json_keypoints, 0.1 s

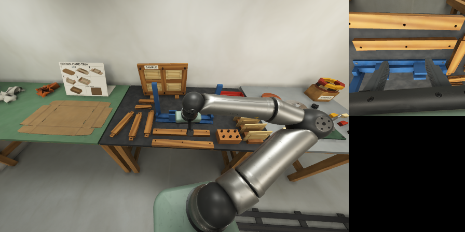R 384 21 225, 32 -1 -95, 9 100 2, 63. Base. Head -9 47. Camera 11 138 705, 67 -11 -73, -16 -99 0
{"arm": {"points": [345.1, 21.7, 338.9, 380.3, -20.5, 224.4, 387.5, 62.3, 226.3]}, "base": [0.0, 0.0, 0.000], "head": [-0.159, 0.819]}

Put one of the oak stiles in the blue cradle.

{"arm": {"points": [357.3, 23.4, 328.9, 383.5, -18.5, 212.7, 402.7, 57.9, 216.2]}, "base": [0.0, -0.1, 0.000]}
